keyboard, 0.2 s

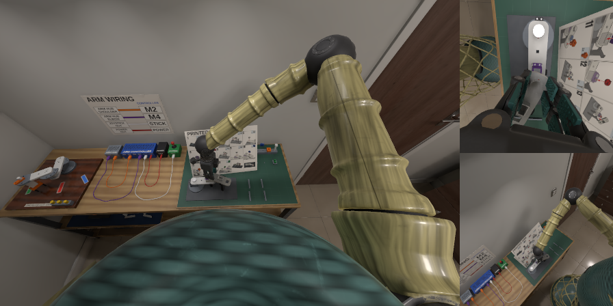R -104 723 416, 0 100 -1, 21 1 98, 31. Head 4 52. Camera 884, 0 79 61, 100 0 0

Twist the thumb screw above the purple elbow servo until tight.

> a1 q2
